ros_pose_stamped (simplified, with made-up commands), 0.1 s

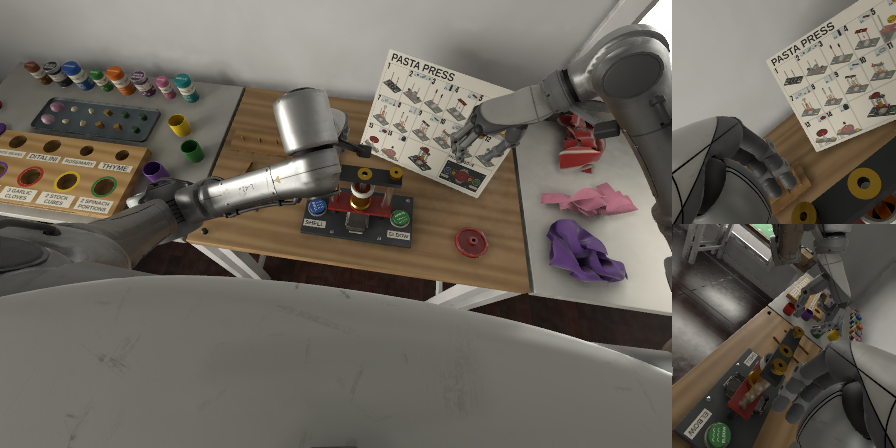R 512 -218 1118, 0 0 -100, -4 100 0, 38, tips 14 23 134, 25 78 135, 7 76 135, -11 44 71. L 494 68 1083, 0 0 -100, -100 7 0, 38, tips 14 -24 134, 26 -77 135, 7 -78 135, -11 -43 72. Base. Head 9 66. Camera 115 7 1581, 40 6 -91, 15 -99 0
right_pose: {position: {x: 0.5116, y: -0.2182, z: 1.1180}, orientation: {x: -0.019, y: 1.000, z: 0.002, w: 0.002}}
right_gripper: {position: 0.0376}
right_thumb: {thumb_x: 0.0141, thumb_y: 0.0234, thumb_z: 0.1340}
right_index: {index_x: 0.0251, index_y: 0.0782, index_z: 0.1354}
right_middle: {middle_x: 0.0068, middle_y: 0.0762, middle_z: 0.1352}
right_ring: {ring_x: -0.0108, ring_y: 0.0436, ring_z: 0.0711}
left_pose: {position: {x: 0.4940, y: 0.0683, z: 1.0834}, orientation: {x: -0.682, y: 0.731, z: 0.001, w: 0.000}}
left_gripper: {position: 0.0378}
left_thumb: {thumb_x: 0.0141, thumb_y: -0.0237, thumb_z: 0.1343}
left_index: {index_x: 0.0257, index_y: -0.0773, index_z: 0.1354}
left_middle: {middle_x: 0.0067, middle_y: -0.0780, middle_z: 0.1351}
left_ring: {ring_x: -0.0107, ring_y: -0.0434, ring_z: 0.0717}
base: {forward: 0.0000, left: 0.0000, turn_left: 0.000}
head: {pan: 0.151, tilt: 1.149}

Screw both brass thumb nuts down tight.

right_pose: {position: {x: 0.5087, y: -0.1923, z: 1.1130}, orientation: {x: -0.102, y: 0.995, z: 0.003, w: 0.001}}
right_gripper: {position: 0.0377}
right_thumb: {thumb_x: 0.0141, thumb_y: 0.0244, thumb_z: 0.1340}
right_index: {index_x: 0.0252, index_y: 0.0781, index_z: 0.1355}
right_middle: {middle_x: 0.0068, middle_y: 0.0770, middle_z: 0.1352}
right_ring: {ring_x: -0.0108, ring_y: 0.0428, ring_z: 0.0716}
left_pose: {position: {x: 0.4937, y: 0.0684, z: 1.0834}, orientation: {x: -0.682, y: 0.731, z: 0.001, w: 0.000}}
left_gripper: {position: 0.0374}
left_thumb: {thumb_x: 0.0141, thumb_y: -0.0240, thumb_z: 0.1346}
left_index: {index_x: 0.0249, index_y: -0.0775, index_z: 0.1356}
left_middle: {middle_x: 0.0066, middle_y: -0.0781, middle_z: 0.1351}
left_ring: {ring_x: -0.0107, ring_y: -0.0432, ring_z: 0.0721}
